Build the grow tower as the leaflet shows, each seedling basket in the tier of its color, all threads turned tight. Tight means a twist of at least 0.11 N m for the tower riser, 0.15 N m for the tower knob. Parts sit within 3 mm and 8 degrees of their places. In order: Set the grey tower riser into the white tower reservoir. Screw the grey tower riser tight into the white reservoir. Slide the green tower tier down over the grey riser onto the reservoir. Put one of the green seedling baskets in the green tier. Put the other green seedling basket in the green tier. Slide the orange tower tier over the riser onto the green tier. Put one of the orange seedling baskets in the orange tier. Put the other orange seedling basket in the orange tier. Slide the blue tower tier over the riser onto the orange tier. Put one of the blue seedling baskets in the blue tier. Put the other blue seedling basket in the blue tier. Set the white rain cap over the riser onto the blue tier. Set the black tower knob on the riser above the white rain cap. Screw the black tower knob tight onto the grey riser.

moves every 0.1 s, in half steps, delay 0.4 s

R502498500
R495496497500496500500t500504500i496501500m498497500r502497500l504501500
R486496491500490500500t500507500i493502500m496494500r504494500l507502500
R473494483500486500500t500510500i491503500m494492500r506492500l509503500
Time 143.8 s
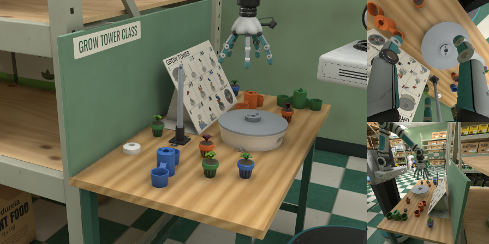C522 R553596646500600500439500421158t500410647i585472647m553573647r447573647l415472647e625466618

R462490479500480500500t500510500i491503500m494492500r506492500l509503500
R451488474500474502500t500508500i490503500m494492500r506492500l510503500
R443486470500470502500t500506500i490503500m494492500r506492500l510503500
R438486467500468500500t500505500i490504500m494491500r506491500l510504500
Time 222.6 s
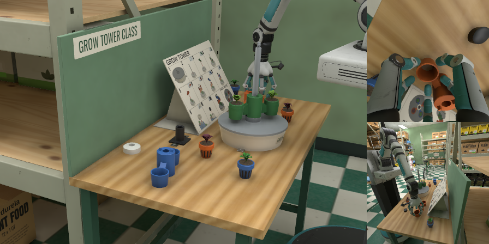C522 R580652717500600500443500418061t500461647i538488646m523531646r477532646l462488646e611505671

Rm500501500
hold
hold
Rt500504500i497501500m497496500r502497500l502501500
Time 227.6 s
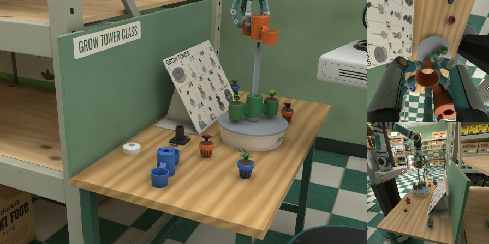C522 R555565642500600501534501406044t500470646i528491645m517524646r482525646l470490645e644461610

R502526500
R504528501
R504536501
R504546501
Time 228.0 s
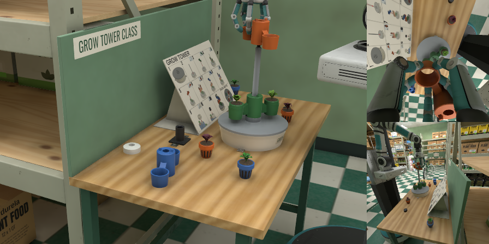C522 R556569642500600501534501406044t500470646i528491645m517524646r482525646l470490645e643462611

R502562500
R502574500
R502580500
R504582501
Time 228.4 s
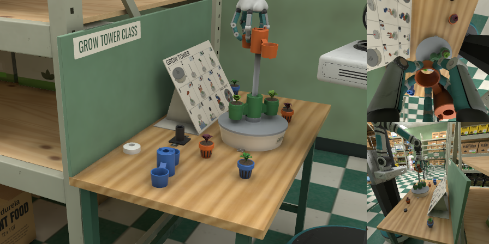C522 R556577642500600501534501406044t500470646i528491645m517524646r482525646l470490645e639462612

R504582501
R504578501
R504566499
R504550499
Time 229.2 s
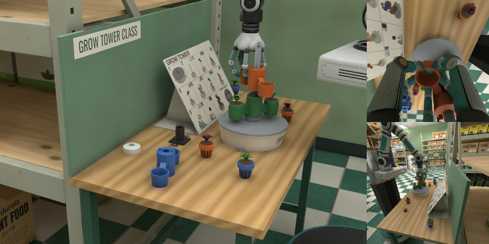C522 R556610642500600500534500406044t500470646i528491645m517524646r482525646l470490645e619469619

R504498501
hold
hold
Rt500513495i484506493m490483492r510483492l517507493
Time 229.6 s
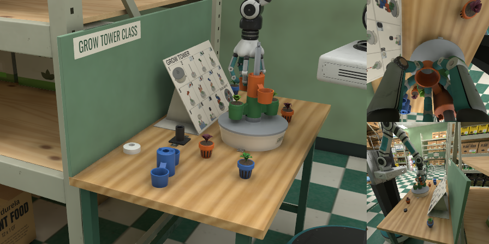C522 R556614642500600500535500406044t500470646i528491645m517524646r482525646l470490645e615471621

Rt500501500i499500500m500499500r500499500l501500500
Rt500499500i501500500m500501500r500501500l499500500
hold
Rt500500499i500500499m500500499r500500499l500500499
Rt500500499i500500499
Rt500496500i504499500m503503500r497503500l496499500
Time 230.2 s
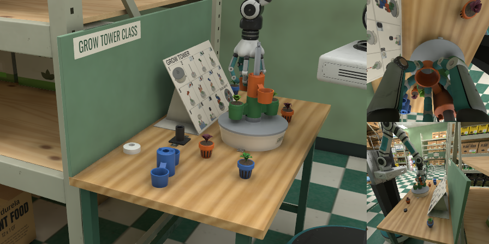C522 R556614642500600500534500406045t500470646i529491646m517524646r482525646l469490646e615471621

R502494500t500490500i509497500m507508500r494507500l491497500
R502480500t500487500i512496501m509511500r492510500l487496501
R504464501t500491500m506508500r494507500l491497501
R506458510r497504500l496499500
R511462523500504500500l500501500
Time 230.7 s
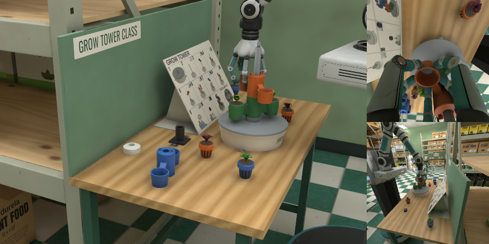C522 R556614642500600500535500406053t500465646i533490646m520528646r480529646l466489646e615471621

R529472544500506500500l501500500
R550484557500506500500
R571502558500504500500
R583522548
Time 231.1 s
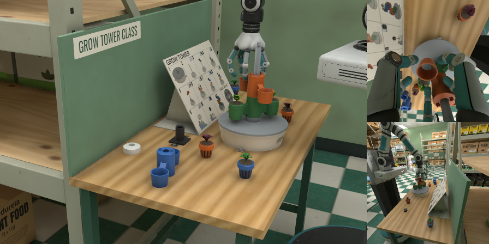C522 R556607643500600500534500406074t500455646i543486646m527537647r473537646l456486646e619468619

R585546540
R584566538
R582578536
R580578535502498500500
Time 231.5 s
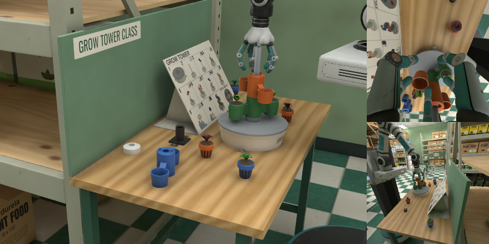C522 R568606655500600500531500405075t500455646i543486646m527537647r473537646l457485646e626466621

R576576534
R569570530502498499500
R556558523
R541542516500498500500
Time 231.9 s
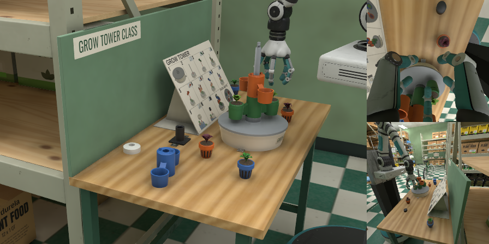C522 R585620662500600500531500405075t500454646i543486646m527537647r473537646l457485646e625468629

R528528511
R519516508
R511508505
hold
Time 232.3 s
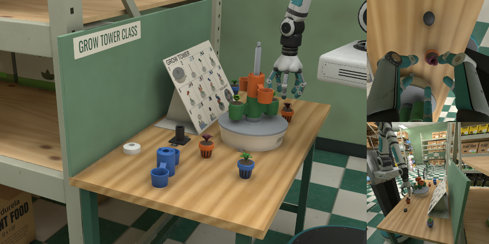C522 R599634668500600500532500405075t500454646i543486646m527537647r473537646l457485646e621475642

R502500499
hold
hold
hold
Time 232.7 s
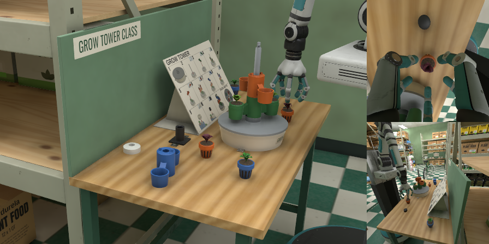C522 R602638670500600500533500405075t500454646i543486646m527537647r473537646l457485646e621478647

R502516500t500503500i497501500m498497500r502498500l503501500
R502536500t500504500i495501500m497496500r503496500l504502500
R502550499t500504500l504502500
R502552499i496501499m498497499l504501499
R502540500502500500500t500509498i487504496m492489496r508489496l514504496
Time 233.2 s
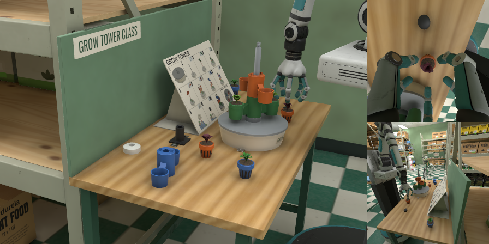C522 R602638670500600500533500405075t500454646i543486646m527537647r473537646l457485646e620478647

R502526500t500499500i499500500m500499500r500499500l501500500
R502512499t500505499i493502499m496494499r505493499l507503499
R502506500t500497501i506498502m504505502r497505502l494498502
Rt500498501
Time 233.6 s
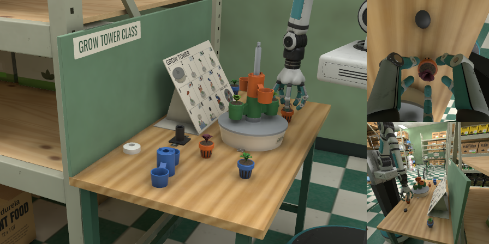C522 R602646670500600500533500405067t500459646i539487646m524533646r476534646l460487646e615485654

hold
R500498498
hold
Rt500501500i499501500m499499500r500499500l501501500
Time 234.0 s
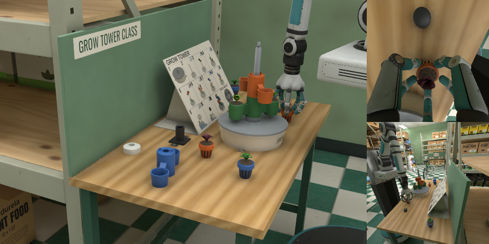C522 R602652670500600500533500405055t500463645i533489645m521528645r480528645l467489645e613488657

Rt500505500i496502500m497496500r502496500l504502500
hold
Rt500505500i496501500m497496500r503496500l504501500
Rt500505500i496501500m497496500r503496500l504501500
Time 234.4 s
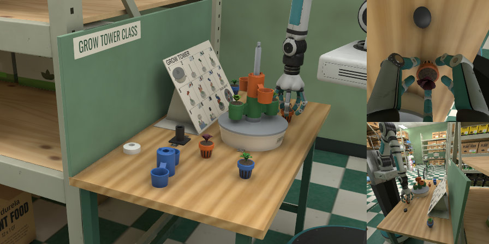C522 R602652670500600500533500405064t500460646i538487646m524532646r477533646l462487646e612489657

Rt500505500i496501500l504501500
Rt500505500i496501500m497496500r503496500l504501500
Rt500499500i496501500m497496500r503496500l504501500
Rt500499500i496501500m500501500r500501500l504501500
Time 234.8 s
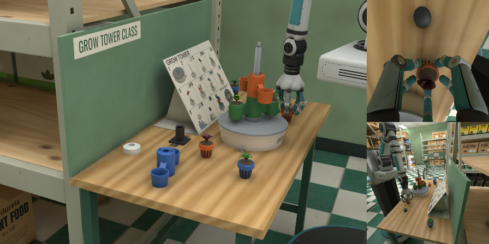C522 R602652670500600500533500405054t500466646i534489646m521528646r479529646l466489646e612489657

Rt500504498i496501498m497496498r503496498l504501498
Rt500512496i488504494m492489494r508489494l512504494
Rt500517493i480507490m487482490r513482490l520507490
R502496500t500517493i478507489m486480489r514481489l521507489
R499478498l521507490
R491456494i479507490m486481489
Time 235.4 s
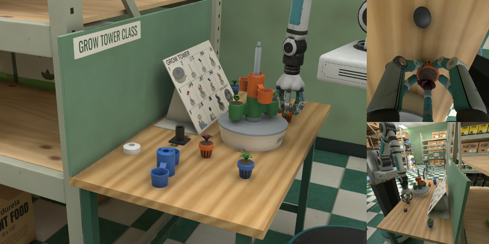C522 R602652670500600500533500405047t500469646i530490646m519526647r481526646l470490646e612488657

R469430484
R446412475
R433402470
R430402467
R428402467
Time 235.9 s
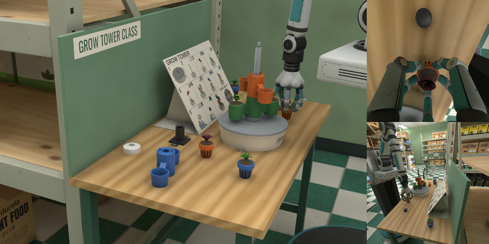C522 R601647669500600501533501405044t500470646i529491646m518525646r482525646l471491646e614485653

R425400468498502501500
R426400466
R426404466498502500500
R425416462
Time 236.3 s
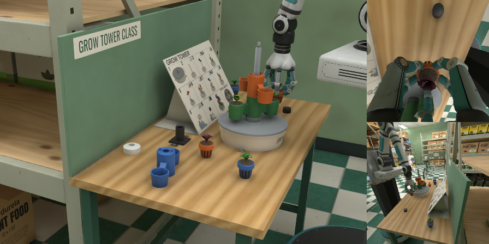C522 R590630664500600501533501405044t500471646i529491646m518525646r482525646l471491646e620472635

R428432456
R439460453498496501500
R454486452498494501500
R472500463
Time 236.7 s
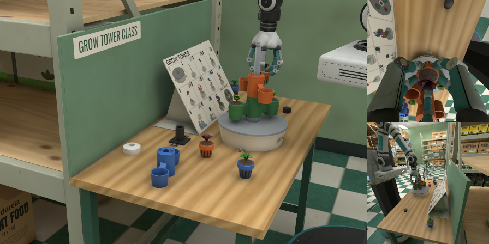C522 R571607656500600501531501405044t500471646i529491646m518525646r482525646l472491646e628466622

R487504474500498500500
R497502487500498502500
R499500494
hold
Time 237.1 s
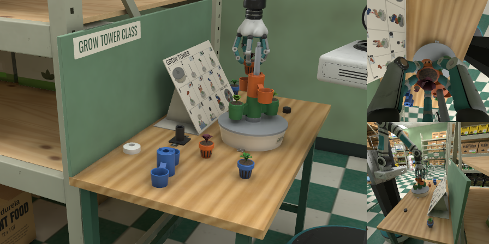C522 R558597646500600501533500406044t500471646i529491646m518525646r482525646l472491646e627465618

hold
hold
R504512499
R504528499
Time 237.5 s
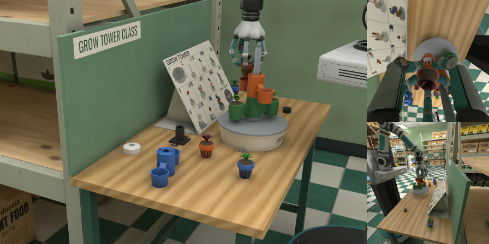C522 R555598642500600501535501406044t500471646i529491646m518525646r482525646l471491646e626466617

R502538499
R502540500
R504534501
R504526501
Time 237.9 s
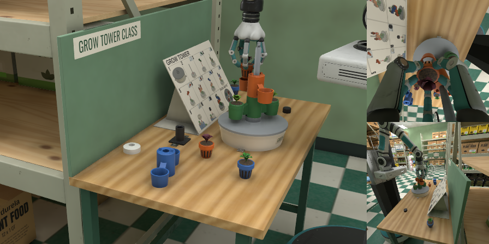C522 R555600642500600500535500406044t500471646i529491646m518525646r482525646l472491646e625466617

R504514501
R502504500i480507491r515482490l520507491
hold
hold
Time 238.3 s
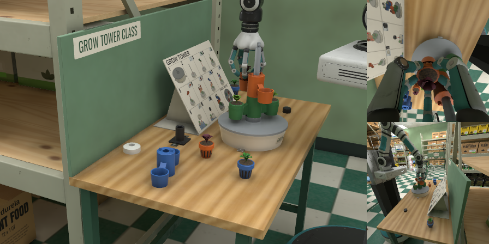C522 R555609642500600500535500406044t500471646i529491646m518525646r482525646l472491646e619469619

Rt500508497i489504496m493490496r508491496l510503496
Rt500501500i499500500m499500500r500499500l500500499
Rt500499500i501500500m500501500r499500500l499500500
hold
Rt500499499i500500499m500500499r500500499l500500499
R502494500i501500500m500501500r500501500l499500500
R504476499t500495500i504499500m503504500r497504500l496498500
R502454500t500491500i509497500m506508500r494508500l491497500
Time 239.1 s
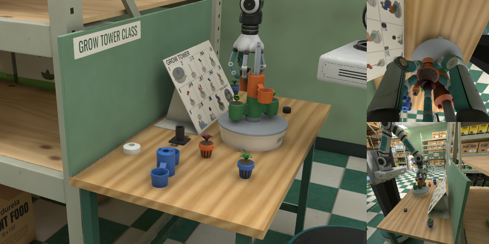C522 R555610642500600500535500406048t500469647i530490646m519527647r481526647l470490646e618469620

R500432502500498500500t500489500i511496500m507509500r493510500l489496500
R492424506500494500500t500491500i509497500r495507500
R473438512500492500500
R451462515500494500500
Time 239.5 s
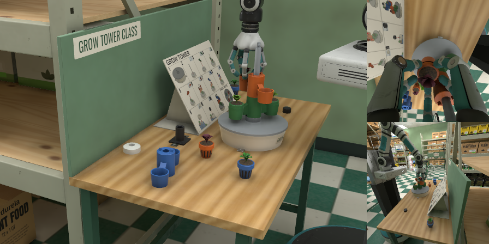C522 R555607642500600500535500406054t500465646i533489646m521529646r479528646l467489646e619469619

R434488501
R426508481500502500500l499500500
R430528449500508500500
R436542423500514500500
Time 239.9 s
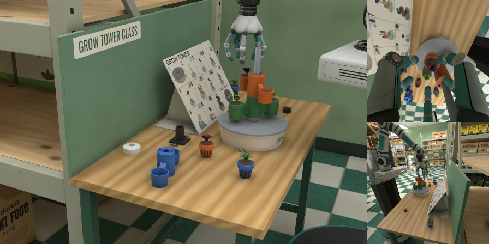C522 R552594643499600501538501407074t500455646i542486646m526537646r474536647l458486646e626466617

R447552410500516500500
R458560406500516502500
R467568406500516502500
R470572407498516501500
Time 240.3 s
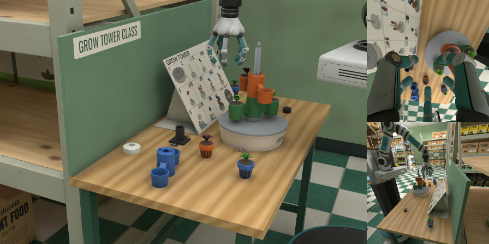C522 R537595639500600501536500407075t500455646i543486646m527537646r473537647l457486646e615470617

R476574408498516501500
R480576409500516502500
R486578412500516502500
R488574419500516502500
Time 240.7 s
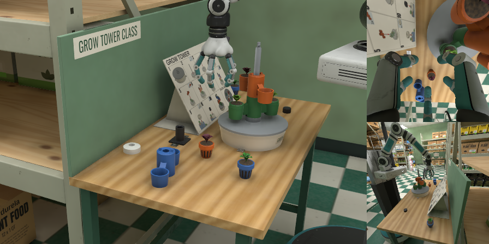C522 R526610617501600501524501403075t500455646i543486646m527537646r473537647l457486646e602477612

R491562434500514502500
R493548451498510501500
R497530469498506501500
R501518480
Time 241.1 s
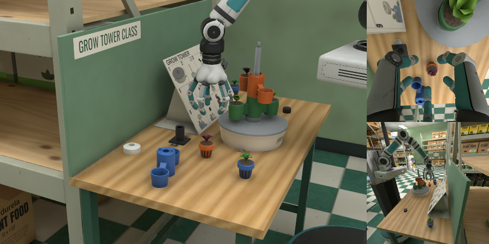C522 R521628597501600501512501401075t500455646i543486646m527537646r473537647l457486646e590487603

R500508490500502502500
R501504496
hold
hold
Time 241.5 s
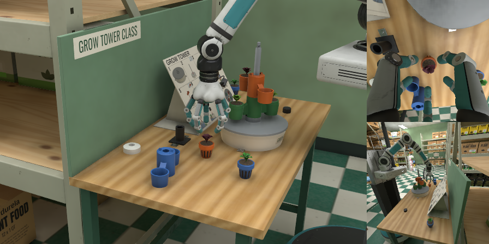C522 R519637588501600500505500400075t500455646i543486646m527537646r473537647l457486646e584495597

hold
R504514499t500503500i497501500m498497500r502497500l502501500
R504534499t500504500i496501500m497496500r503496500l504501500
R502548499t500504500
R502550500t500502500i497501500
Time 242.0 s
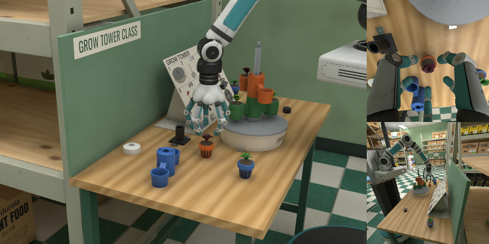C522 R519638587500600500504500400075t500455646i543486646m527537646r473537647l457486646e583496596

R502540500t500509498i487504497m492489496r508489496l512504497
R504526501t500501500i499500500m500499500r500499500l501501500
R504512501r499502501l499500501
R502504500
